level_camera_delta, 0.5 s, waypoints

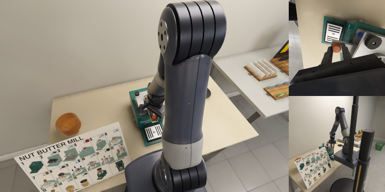R 53 668 371, 1 100 1, -74 0 67, 29. Base. Head -17 53. Camera 850, 0 79 61, 100 0 0

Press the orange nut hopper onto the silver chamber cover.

R499476500500500500507
